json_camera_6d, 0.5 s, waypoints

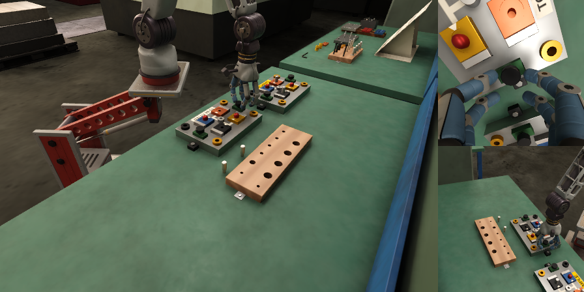R 89 -164 942, -2 79 62, -46 -55 69, 35, tips 18 -25 147, 18 26 147, -18 25 146, -18 -25 146. Base. Camera 503, 2 -79 -61
{"arm": {"position": [0.089, -0.164, 0.942], "rotation": [-0.887, 0.270, -0.375, -0.462, -0.554, 0.693], "gripper": 0.035, "thumb": [0.018, -0.025, 0.147], "index": [0.018, 0.026, 0.147], "middle": [-0.018, 0.025, 0.146], "ring": [-0.018, -0.025, 0.146]}, "base": [0.000, 0.000, 0.000]}

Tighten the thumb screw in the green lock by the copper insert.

{"arm": {"position": [0.088, -0.164, 0.943], "rotation": [-0.831, 0.328, -0.449, -0.555, -0.521, 0.648], "gripper": 0.032, "thumb": [0.018, -0.022, 0.147], "index": [0.018, 0.024, 0.147], "middle": [-0.018, 0.024, 0.147], "ring": [-0.018, -0.024, 0.147]}, "base": [0.000, 0.000, 0.000]}
